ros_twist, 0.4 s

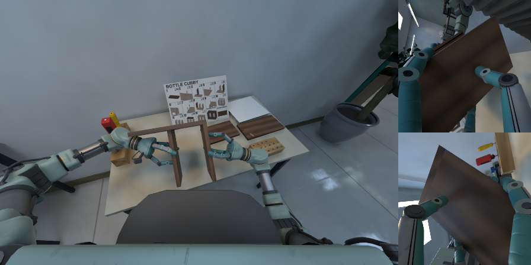R 450 -44 209, 15 96 25, -72 28 -64, 118, tips 0 -42 150, 76 26 145, -74 26 145. L 413 116 180, -19 -94 -27, -71 32 -62, 99, tips 0 30 149, 68 -23 148, -67 -19 148. Base. Head 0 49. Camera 105 1 688, 66 0 -76, 0 -100 0

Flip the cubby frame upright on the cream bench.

right_twist: {linear: {x: 0.018, y: 0.000, z: -0.013}, angular: {x: -0.01, y: 0.66, z: -0.07}}
right_gripper: {position: 0.102}
right_thumb: {thumb_x: 0.000, thumb_y: 0.000, thumb_z: 0.000}
right_index: {index_x: 0.000, index_y: 0.000, index_z: 0.000}
right_middle: {middle_x: 0.000, middle_y: 0.000, middle_z: 0.000}
left_twist: {linear: {x: -0.007, y: -0.003, z: 0.004}, angular: {x: -0.11, y: 0.65, z: 0.11}}
left_gripper: {position: 0.084}
left_thumb: {thumb_x: 0.000, thumb_y: 0.000, thumb_z: 0.000}
left_index: {index_x: 0.000, index_y: 0.000, index_z: 0.000}
left_middle: {middle_x: 0.000, middle_y: 0.000, middle_z: 0.000}
cmd_vel: {linear: {x: 0.000, y: 0.000}, angular: {z: 0.000}}
head: {pan: 0.00, tilt: 0.00}
